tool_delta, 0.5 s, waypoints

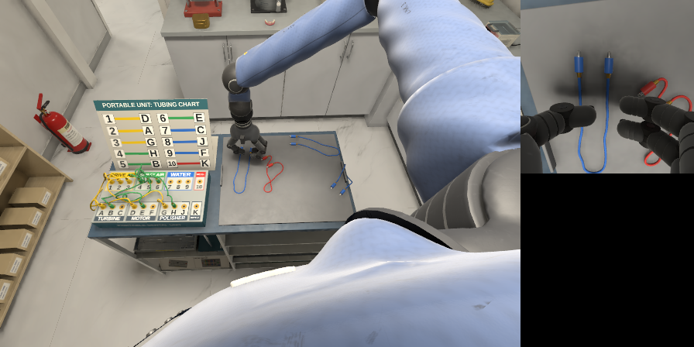R -51 838 609, 5 100 -2, 99 -6 -15, 24, tips 0 -24 158, 15 23 160, -15 23 160. Base. Head -25 58. Camera 900, 0 85 52, 100 0 0

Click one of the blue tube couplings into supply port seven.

R504502508498501497501t500500501i500501500m500500500 B500500500 E501500
